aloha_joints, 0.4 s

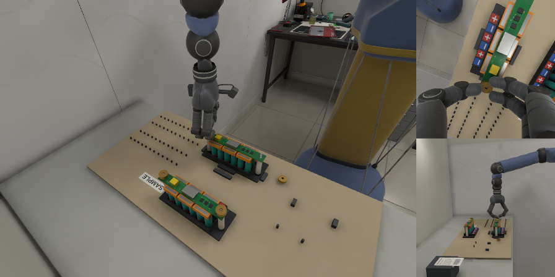R joints 101 66 -111 98 -78 3 110, 714 -561 105, 0 0 -100, 98 19 0, 12, tips 0 -18 158, 15 16 160, -15 17 161. Torso joints 712. Base. Camera 1147 -312 529, -64 -37 -67, -46 88 -5
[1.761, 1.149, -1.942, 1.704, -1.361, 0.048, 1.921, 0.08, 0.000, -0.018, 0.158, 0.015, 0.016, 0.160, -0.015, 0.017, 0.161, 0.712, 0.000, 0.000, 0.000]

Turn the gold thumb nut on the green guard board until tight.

[1.746, 1.153, -1.912, 1.709, -1.377, 0.041, 2.696, 0.00, 0.000, -0.013, 0.156, 0.015, 0.012, 0.159, -0.015, 0.011, 0.158, 0.707, 0.000, 0.000, 0.000]
